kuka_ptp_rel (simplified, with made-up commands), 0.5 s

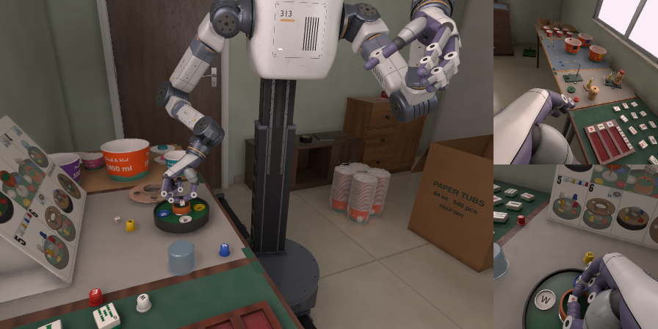R joints -24 35 -14 118 -20 -73 122, 382 -363 814, 44 10 -89, 23 -97 0, 2, tips 18 34 106, 19 57 108, 7 45 63, -10 42 56, -22 42 51. L joints 46 13 -25 105 35 -83 69, 625 17 1184, 11 -73 -67, -98 -19 5, 96, tips 15 12 123, 21 -106 124, 4 -106 125, -13 -107 122, -28 -104 102. Torso joints 800. Base. Camera 1078 -285 1200, -92 13 -36, 13 99 3

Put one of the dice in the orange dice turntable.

R: PTP_REL {A1 0.15, A2 -0.42, A3 -0.23, A4 -0.98, A5 -0.46, A6 0.73, A7 0.24}
R: GRIP(8.5)
R: SET_thumb({thumb_x -0.4, thumb_y -9.4, thumb_z 4.1})
R: SET_index({index_x -1.1, index_y 10.4, index_z 3.9})
R: SET_ring({ring_x 0.2, ring_y -1.0, ring_z 0.1})
